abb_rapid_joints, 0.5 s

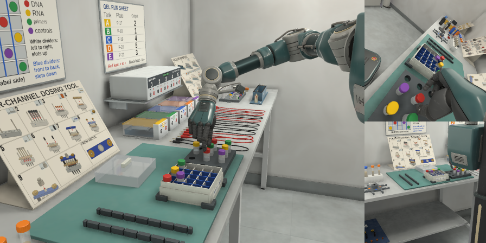R joints 60 88 -80 102 122 -56 -75, 405 -345 82, 0 0 -100, 29 96 0, 19, tips 15 24 124, 15 71 125, 7 43 74, -10 40 66, -21 39 59. Torso joints 695. Camera 420 603 439, 6 -96 -28, -100 -6 -2
MoveAbsJ [60.4,87.8,-79.6,102.1,122.4,-56.2,-75.3], vmax, fine, tool0;
g_MoveTo 18.7;
Set_thumb [15.4,23.6,124.4];
Set_index [15.3,71.2,125.2];
Set_middle [6.7,43.4,74.3];
Set_ring [-9.8,40.2,65.8];
Set_little [-21.4,39.1,59.1];
Set_torso [695.1];

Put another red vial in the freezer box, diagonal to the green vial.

MoveAbsJ [59.1,86.9,-80.4,101.1,122.5,-54.5,-76.7], vmax, fine, tool0;
g_MoveTo 8.2;
Set_thumb [15.5,31.1,124.5];
Set_index [15.4,63.7,125.3];
Set_middle [6.7,43.5,73.6];
Set_ring [-9.8,40.2,65.4];
Set_little [-21.1,39.3,58.5];
